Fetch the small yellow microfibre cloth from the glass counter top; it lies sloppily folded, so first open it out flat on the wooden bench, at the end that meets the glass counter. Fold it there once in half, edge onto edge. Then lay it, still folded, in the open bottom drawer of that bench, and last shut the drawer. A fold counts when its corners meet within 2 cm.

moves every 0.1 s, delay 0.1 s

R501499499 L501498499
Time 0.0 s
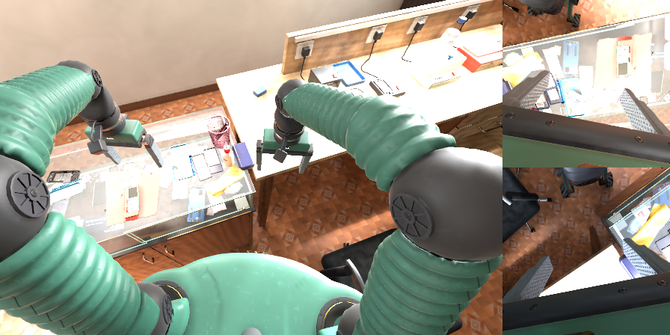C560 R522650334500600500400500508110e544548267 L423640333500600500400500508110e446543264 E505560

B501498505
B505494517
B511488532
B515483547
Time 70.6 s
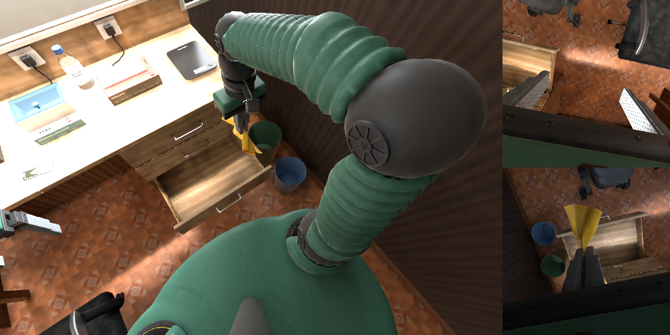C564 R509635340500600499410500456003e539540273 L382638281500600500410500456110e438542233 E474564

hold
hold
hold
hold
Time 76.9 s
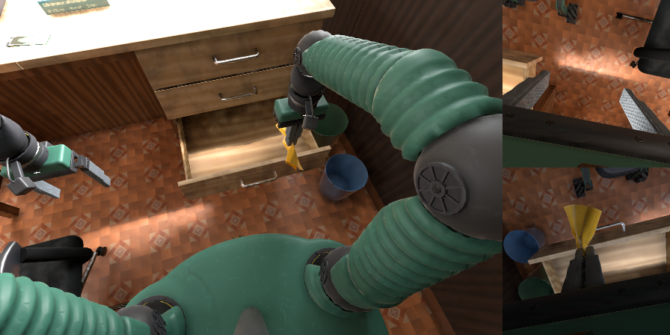C563 R525639340498600499403497475003e546542271 L394638304500600500403500475110e439543246 E486563

R462526526499500505500
R460527528500500506500
R459527528500500506500
R459527528500500506500
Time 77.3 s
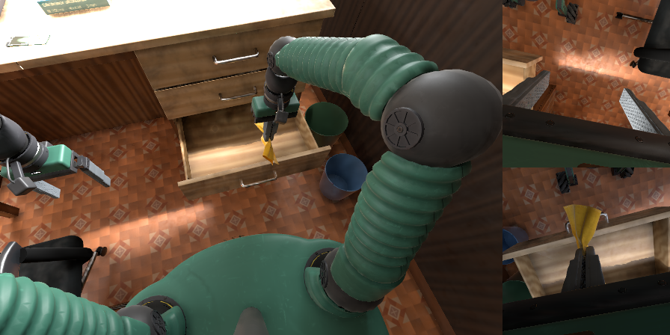C563 R511649349492600496404491475003e546547285 L394638304500600500403500475110e439543245 E486563

R459527529500500506500
R459527529500500507500
R459527529500500507500
R460527528500500506500
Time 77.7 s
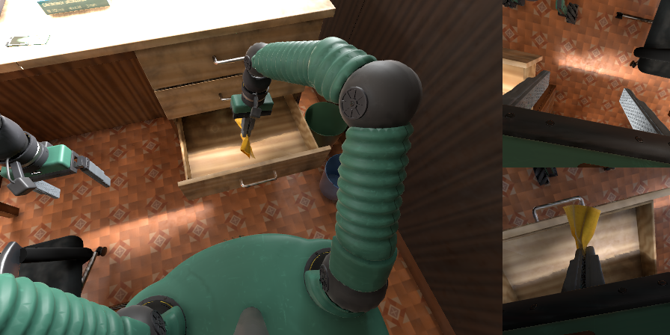C563 R492662363483598494405482475003e540562306 L394638304500600500403500475110e439543245 E486563

R461528528500500506500
R462529526500500507500
R469533521500500509500
R478538514499500511500
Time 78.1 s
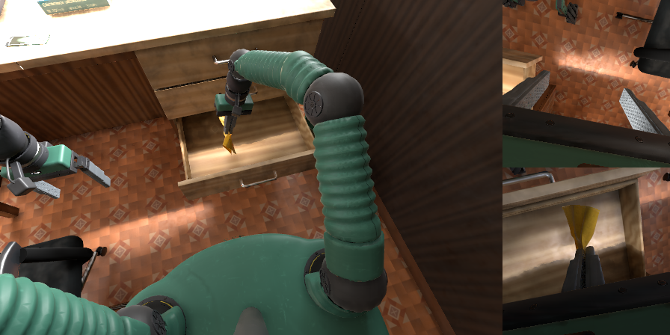C563 R478673372476597492407475475003e535574316 L394639304500600500403500475110e439543245 E486563

R489543508498500513500
R497547503498500514500
R500548501497501515500
R501547500497501515500
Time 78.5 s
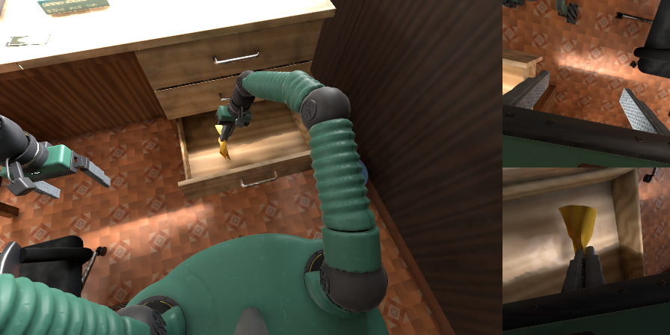C563 R473692375460591488412459476003e537590324 L394639304500600500403500475110e439542245 E486563

R505544501498500513500
R510539502498500510500
R517531504499501506500
R523524506500501503500
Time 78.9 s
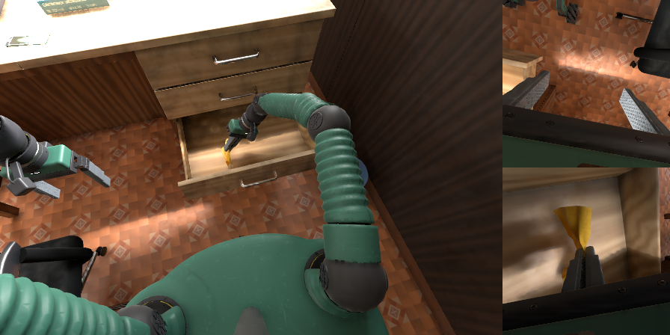C563 R477712376446582484420443478003e546612330 L394638303500600500403500475110e439542245 E486563

R526519507
R527518506
R527516507
R526514506
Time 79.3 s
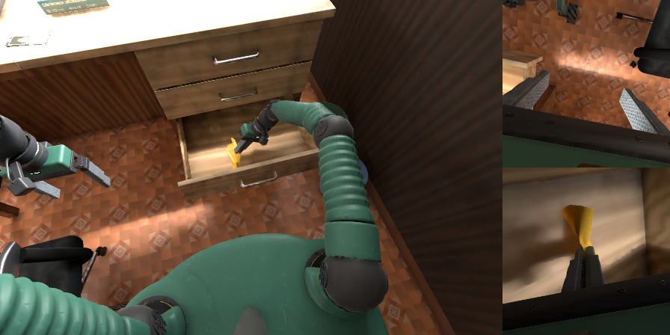C563 R486719378445582485421443479003e550618330 L394638303500600500403500475110e439542245 E486563

R524511506
R521509505500500500514
R516507504500500500504
R512504502500500500503
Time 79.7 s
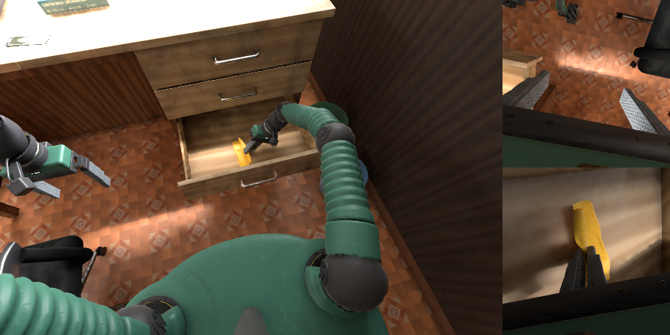C563 R496725381445582485421443479012e554625329 L394638303500600500403500475110e439543245 E486563

R508501502
R507499501
R510496502
R513492503
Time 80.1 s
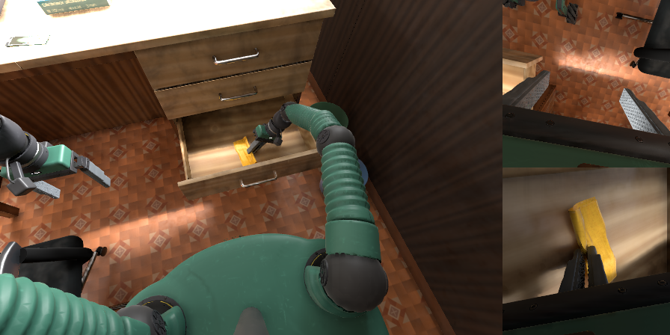C563 R499725382445582485421443479008e554626329 L394638303500600500403500475110e439543245 E486563

R512484502501500498500
R507475500501500496500
R500468498502500491500e499459500
R495465495504500487500e490449499
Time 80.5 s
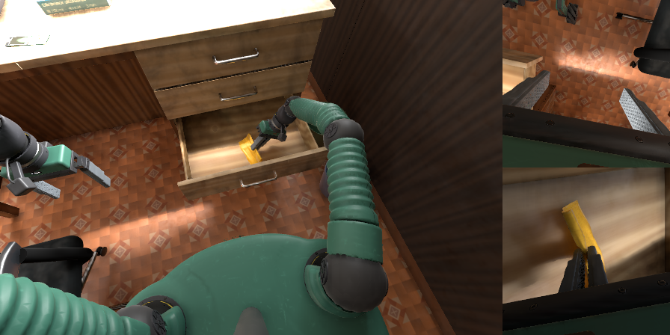C563 R503718383448584486419446478008e557620329 L394638303500600500403500475110e439543245 E486563

R491464493505499483500e478446496
R491464492505499482500e468448492
R490465492504500481500e461455489
R490465492504500481500e459462486
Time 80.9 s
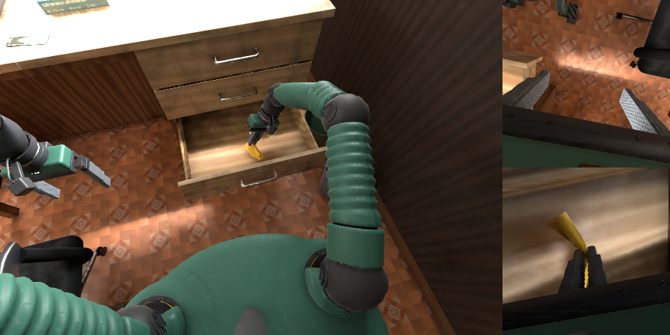C563 R500702380472596493408472475008e546593326 L394639303500600500403500475110e439543245 E486563

R490466492505500481500
R491468493504500482500
R493474495503500486500
R495483496502500491500
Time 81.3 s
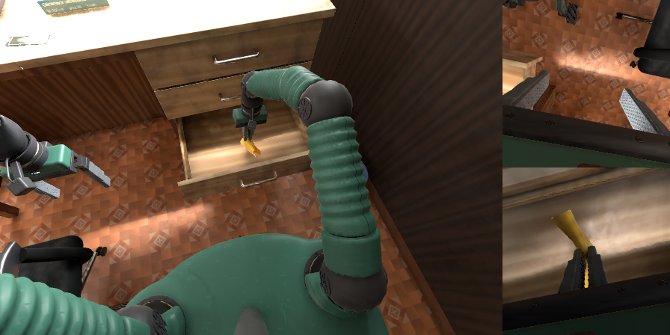C563 R496690378496600499404496474008e532581320 L394638304500600500403500475110e439543245 E486563

R498492498501500495500
R500496499
hold
hold
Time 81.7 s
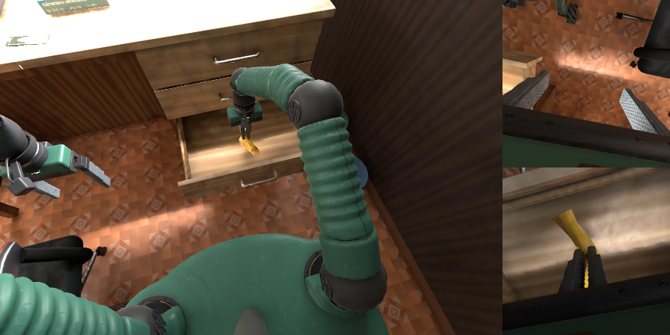C563 R495688377500600500403500474008e529580318 L394638304500600500403500475110e439543245 E486563

hold
R501499499
R502500499
R502500500
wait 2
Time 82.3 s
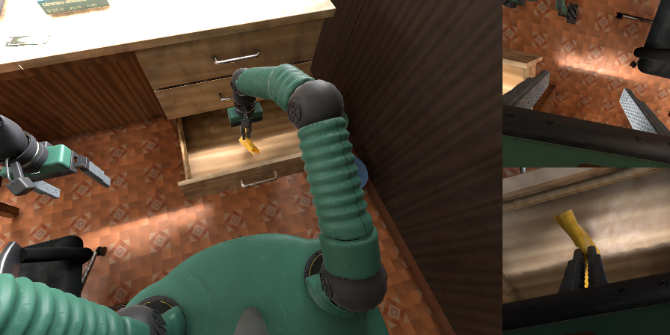C563 R496688377500600500403500474008e529580318 L394638304500600500403500475110e439543245 E486563

hold
hold
hold
hold
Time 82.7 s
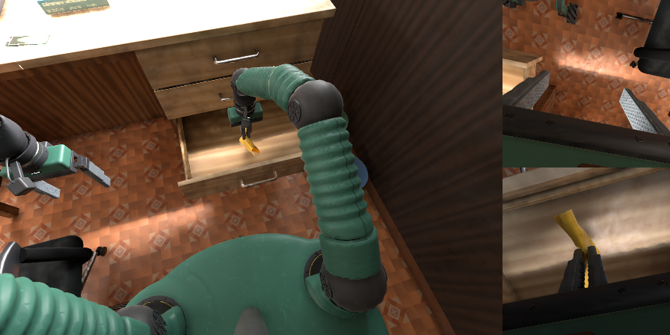C563 R496688377500600500403500474008e529580318 L394638304500600500403500475110e439543245 E486563

R501499499500500500497
hold
R500498499500500500505
R500498499
hold
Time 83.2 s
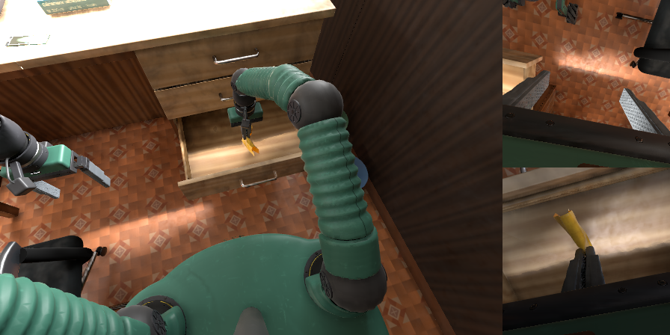C563 R496688377500600500403500474006e529580318 L394638304500600500403500475110e439543245 E486563

R501499500500500500497
hold
hold
hold
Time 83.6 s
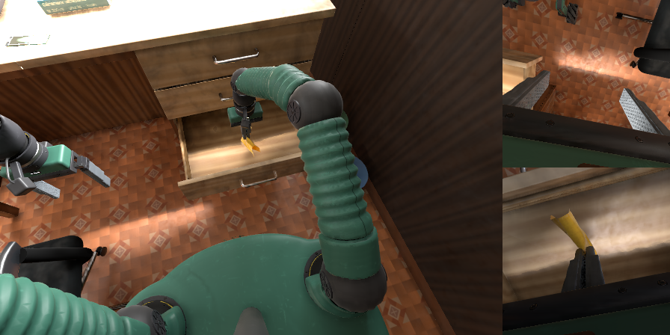C563 R496688377501600500403500474003e529581318 L394638304500600500403500475110e439543245 E486563

hold
R499501499500500503500
R497504499499500505500
R493511500497500509500
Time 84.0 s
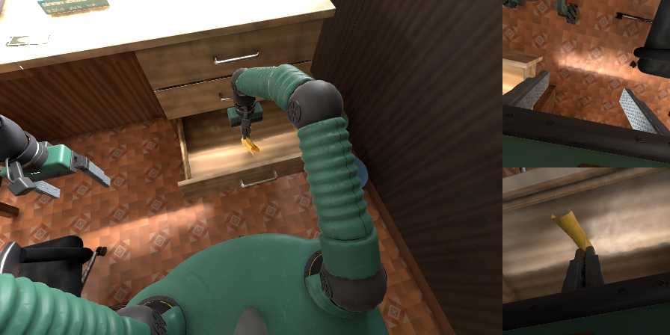C563 R495689377498600500403498474003e530581319 L394638304500600500403500475110e439543245 E486563

R489517501496500514500
R487521501496500518500
R486522501496500519500
R487522501495500519500
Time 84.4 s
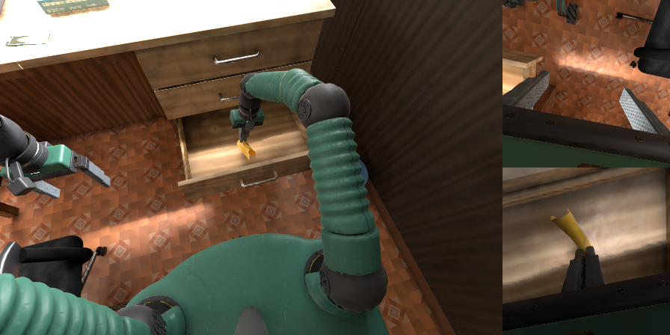C563 R491697378479598494406478474003e539590325 L394638304500600500403500475110e439543245 E486563

R489523501495500519500
R496523503497500515500
R504523504498500511500
R513522504499500506500
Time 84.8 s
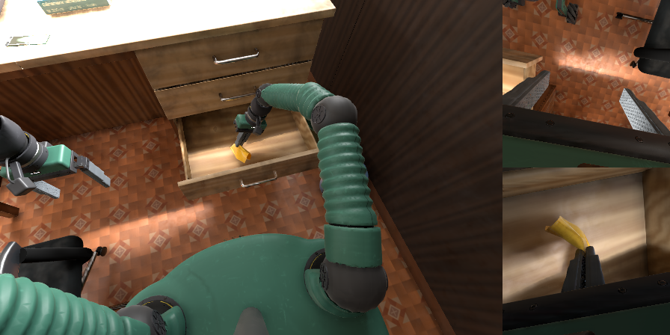C563 R487706378459591488413458476003e546601328 L394638303500600500403500475110e439542245 E486563

R520523505
R524521506
R525519506
R525516506501500499500
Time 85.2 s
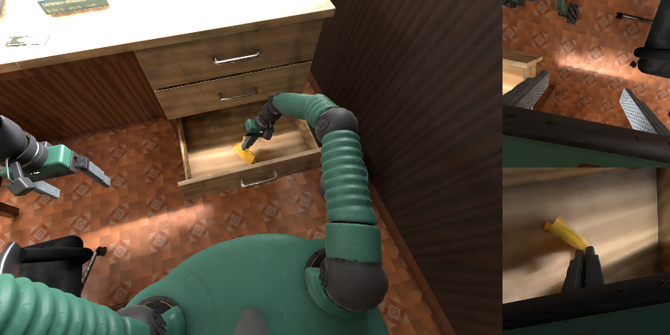C563 R494716381454588487415453476003e551612330 L394638303500600500403500475110e439542245 E486563

R524514506501500498500
R523511505501500497500
R522509505502500496514
R518506505502501496506
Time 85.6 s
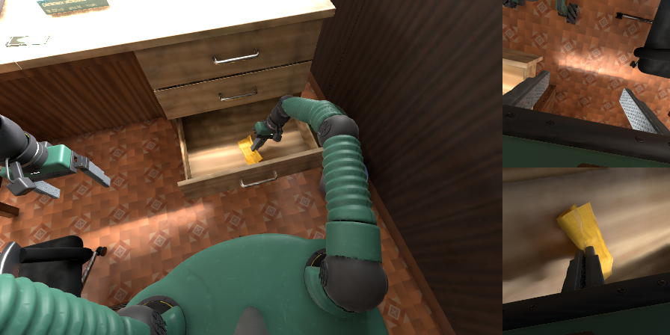C563 R504722383456589487414455476003e553617330 L394638303500600500403500475110e439542245 E486563

R513503503501501497508
R508500501500500498500
R504498501500500499515
R502496500
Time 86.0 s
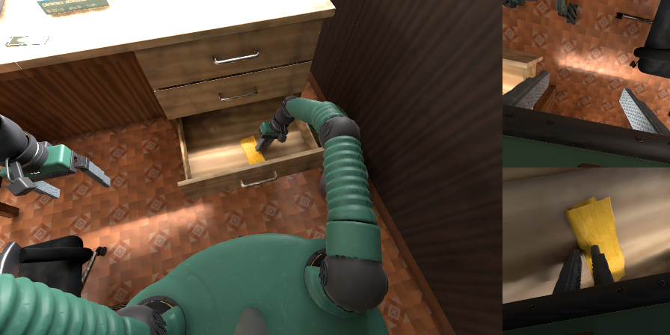C563 R510724385460591489412459476025e554618330 L394638303500600500403500475110e439543245 E486563

R502493500
R503486500
R504479500501500499500
R503472498502500495500
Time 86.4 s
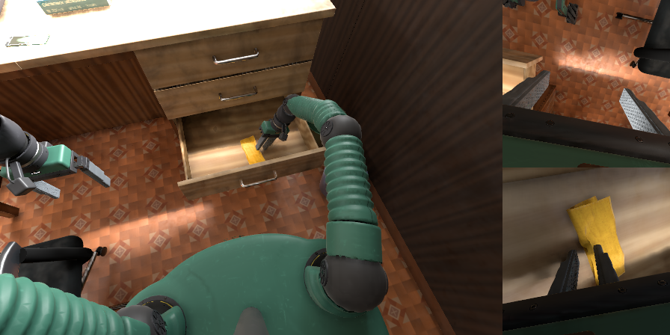C563 R511721385461591489412459476025e555613329 L394638303500600500403500475110e439543245 E486563

R501467497502500490500
R497463495503499486500
R494461493504499483500
R493461492504500482500
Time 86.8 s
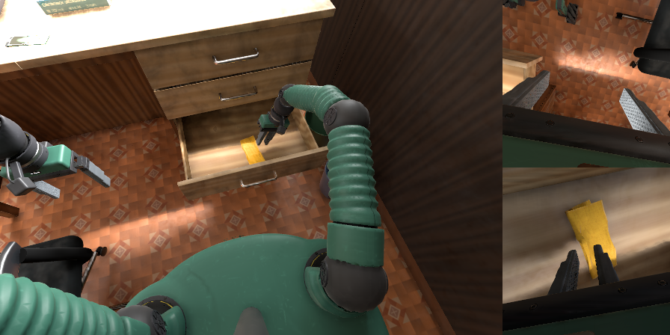C563 R511708384475596493407474474025e548595327 L394638303500600500403500475110e439543245 E486563

R493463493504500482500
R495470495504500486500e473476488
R497479496503500490500e483486492
R499489497501500494500
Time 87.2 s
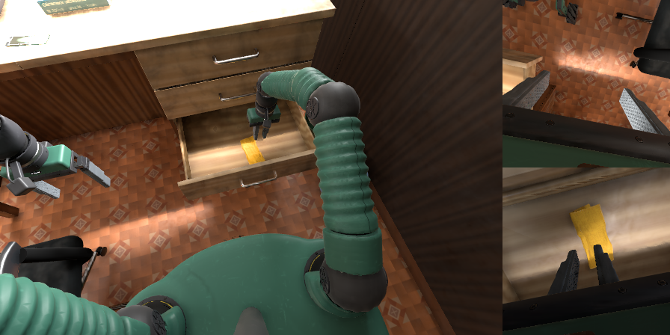C563 R509694382496600500404496474025e537583322 L394638304500600500403500475110e439543245 E486563

R500495498
hold
hold
R499504497
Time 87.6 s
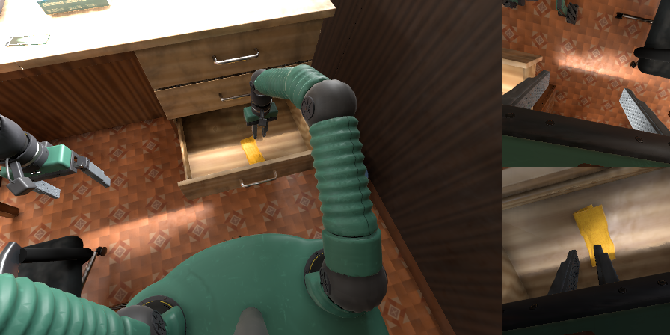C563 R509693382500600500404500474025e536582321 L394638304500600500403500475110e439543245 E486563

R496510493500500500497
R493519488
R491526483
R490531480
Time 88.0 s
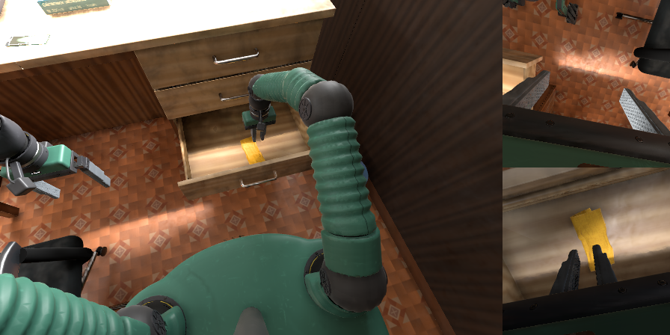C563 R506699378500600500404500474022e534584322 L394638304500600500403500475110e439543245 E486563

R489533479
R489532480
R489530481
R492522485
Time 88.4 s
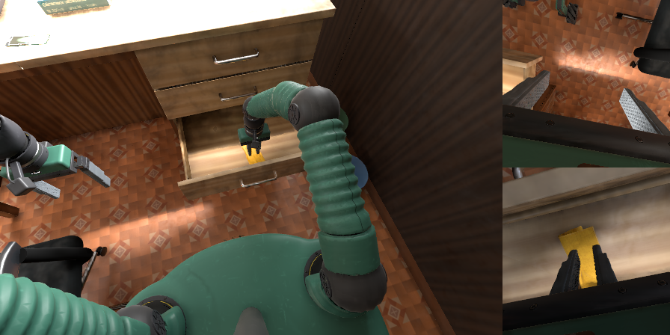C563 R502711371500600500404500474022e530588322 L394638304500600500403500475110e439543245 E486563

R496513490
R499505495
R499501498
hold
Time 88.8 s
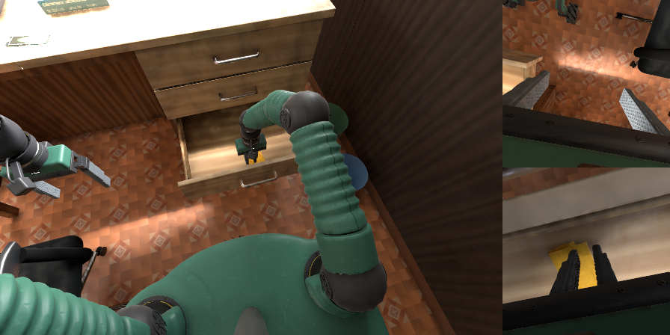C563 R500719367500600500404500474022e527591323 L394638304500600500403500475110e439543245 E486563

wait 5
R500498500
hold
hold
hold
R500500504500499500496
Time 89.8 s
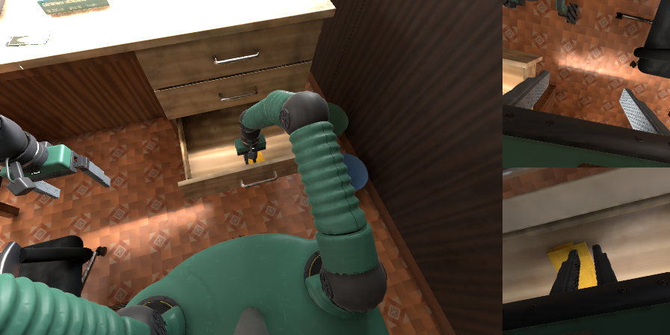C563 R500718367500600500404500474022e527591323 L394638304500600500403500475110e439543245 E486563

R498502510500498500493
R495506518500496500500
R493510523500495500500
R494513521500496500500
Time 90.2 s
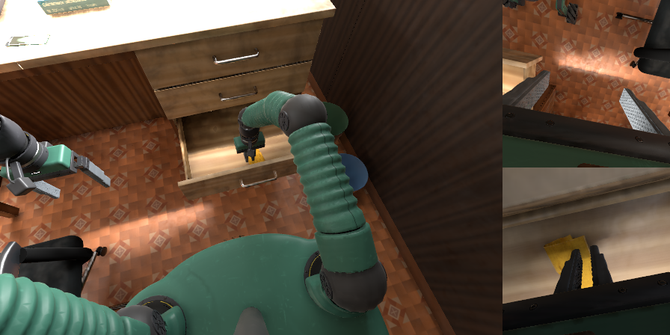C563 R498720371500600500404500471015e527595324 L394638304500600500403500475110e439543245 E486563

R496513515500497500500
R498511508501498500500
R499509503
R500506501
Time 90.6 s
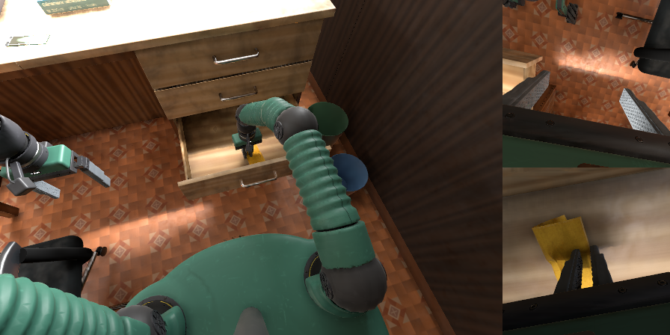C563 R497726378500600499406500466015e526606326 L394638303500600500403500475110e439542245 E486563

R500503500
R501501500500500500497
hold
R501501500500500501493
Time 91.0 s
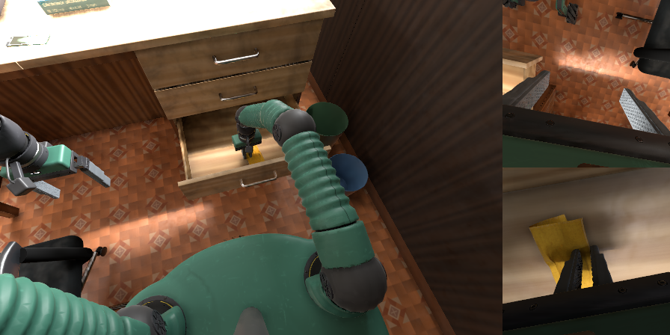C563 R497727378501600500406500466012e525608327 L394638304500600500403500475110e439543245 E486563

R500501499
R500501498500500500509
hold
hold
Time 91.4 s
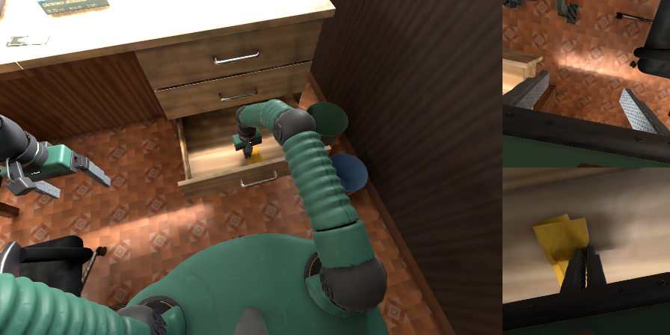C563 R496727378500600500406500466013e525608327 L394638304500600500403500475110e439543245 E486563

hold
hold
R502501499500500500497
hold
hold
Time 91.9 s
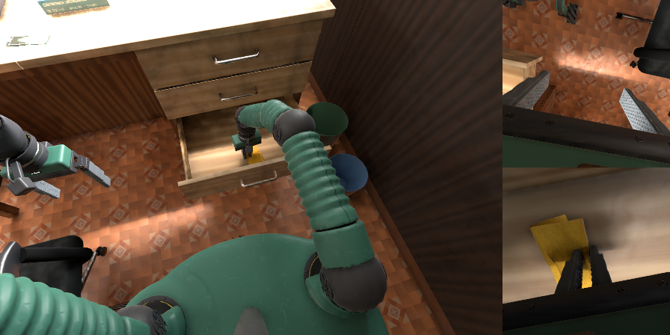C563 R496727378500600500406500466011e525608327 L394638304500600500403500475110e439543245 E486563

hold
R502500499500501500496
R503500500
hold
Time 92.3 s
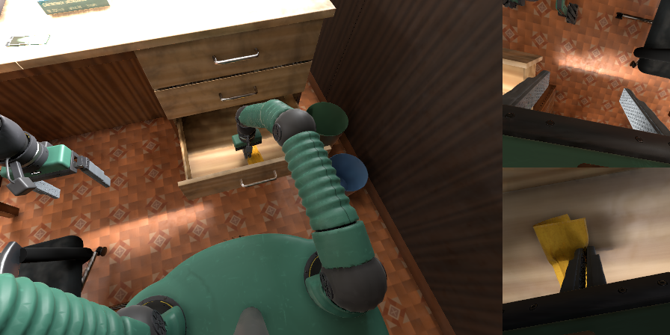C563 R497727378501600500406501466005e525608327 L394638304500600500403500475110e439543245 E486563

R503500500
hold
R503499499
R503498499
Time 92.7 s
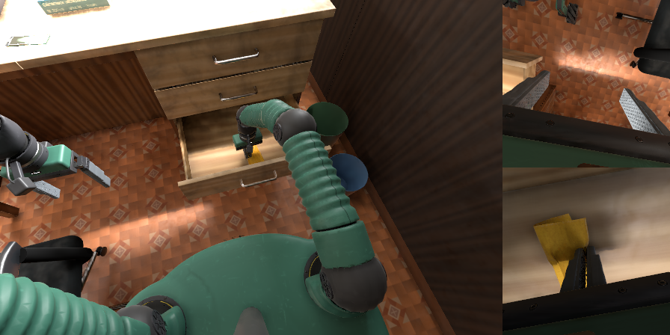C563 R497727379500600500406500466005e526607327 L394638304500600500403500475110e439543245 E486563

R503495500
R504493500
R505493500
R506494501
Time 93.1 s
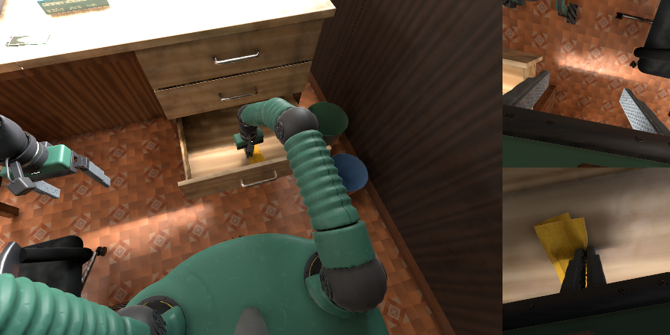C563 R499726379501600500406500466005e526606327 L394638304500600500403500475110e439543245 E486563

R508497501
R508499501
R506499501
hold
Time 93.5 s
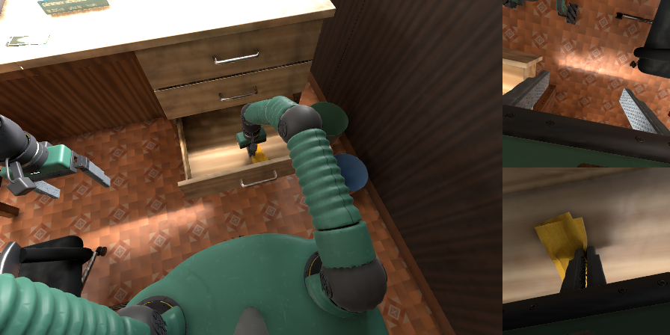C563 R501725379500600500406500466005e528605327 L394638304500600500403500475110e439543245 E486563

hold
hold
R501495499
R502491500
R503485501
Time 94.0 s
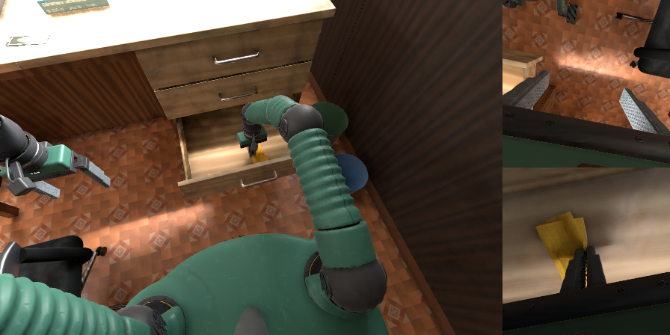C563 R502724379501600500406500466005e529604327 L394638303500600500403500475110e439542245 E486563

R503479502
R502475502
R501473501
R501472501
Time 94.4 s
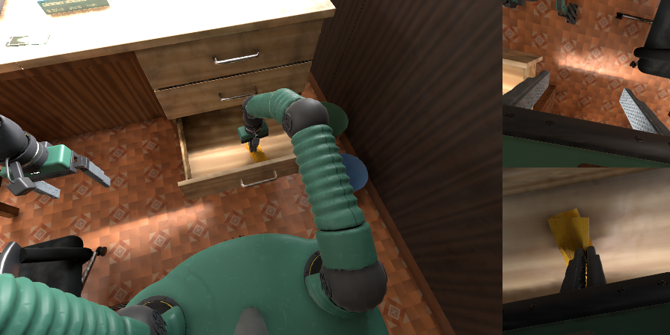C563 R503715380500600500406501466005e530597325 L394638303500600500403500475110e439543245 E486563

R500474500
R499480500
R500486500
R500492500
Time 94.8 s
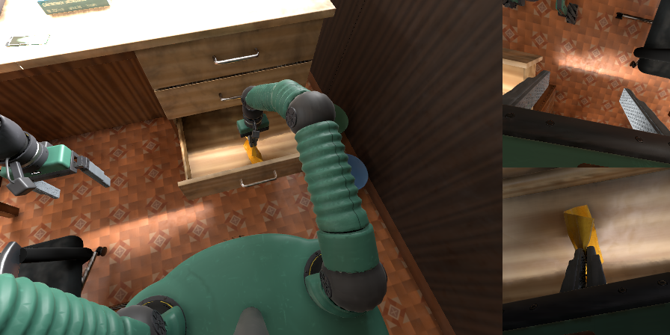C563 R502706381500600500406500466005e531592324 L394638304500600500403500475110e439543245 E486563

hold
hold
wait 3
R500494499
R498489499
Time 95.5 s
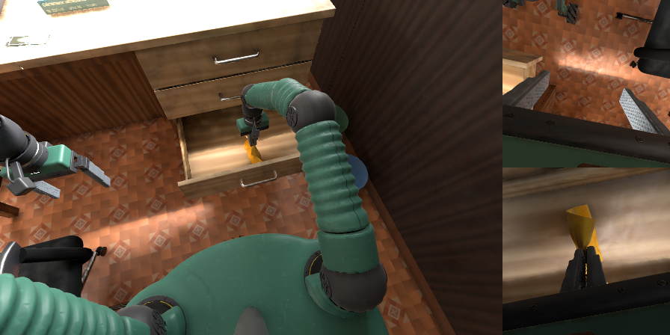C563 R502706381501600500406500466005e530591324 L394638304500600500403500475110e439543245 E486563

R496480499
R494474498
R491469498
R490467498
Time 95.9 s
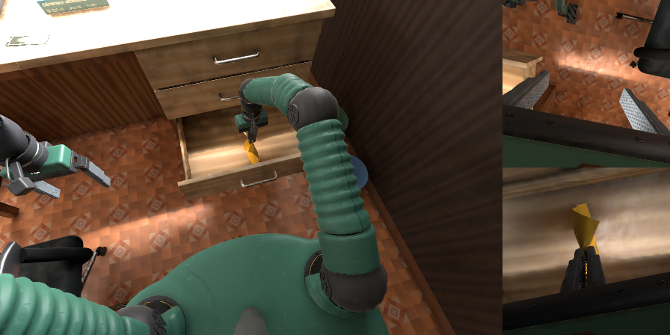C563 R501699380500600500406500466005e530587322 L394638303500600500403500475110e439542245 E486563

R489468498
R489472497
R491479497
R494485498
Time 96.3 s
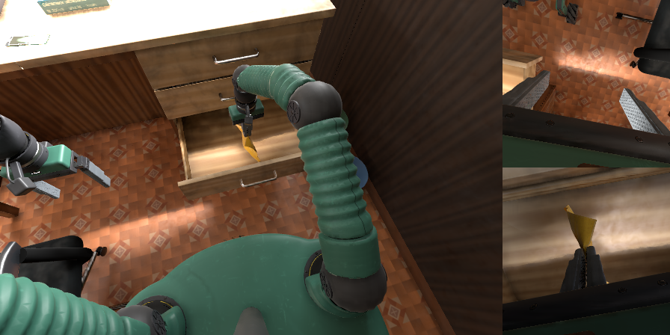C563 R496687380500600500406500466005e529581319 L394638304500600500403500475110e439543245 E486563

hold
hold
hold
hold
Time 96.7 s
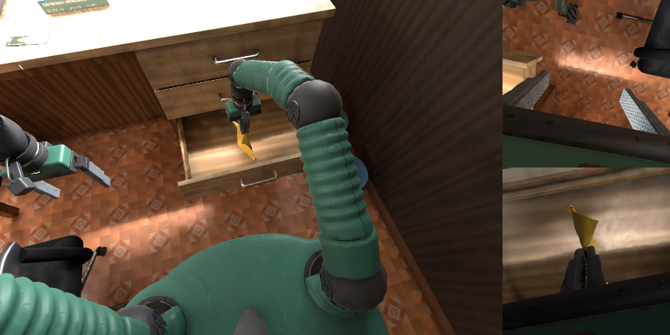C563 R494683379501600500406501466005e528580318 L394638304500600500403500475110e439543245 E486563

hold
hold
hold
hold
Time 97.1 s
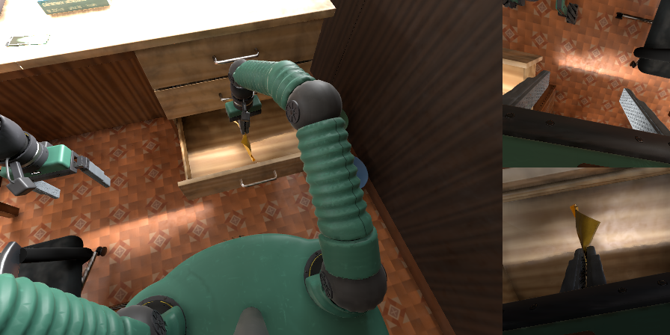C563 R494683379501600500406500466005e528580318 L394638304500600500403500475110e439543245 E486563

hold
R506499501
R512501503500500501500
R521504506e515504506
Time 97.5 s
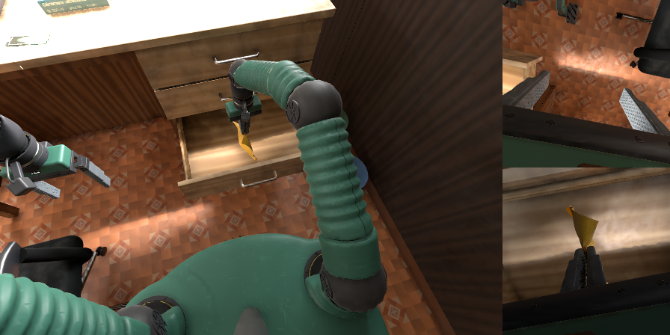C563 R496683380501600500406500466005e530580318 L394638304500600500403500475110e439543245 E486563

R529507509500501500500
R535509511500502500500
R536509511
R534510510500501501500
